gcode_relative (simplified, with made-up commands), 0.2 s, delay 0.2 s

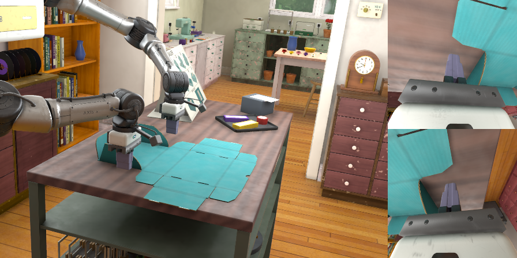R 488 -63 902, 0 0 -100, -1 -100 0, 0. L 496 295 901, -1 0 -100, -2 -100 1, 0. Base. Camera 967 -1057 1371, -26 91 -31, 95 30 8

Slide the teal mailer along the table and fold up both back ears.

T1 G91 G1 X13.5 Y-3.6 Z-10.0
T2 G91 G1 X13.3 Y3.4 Z-9.8
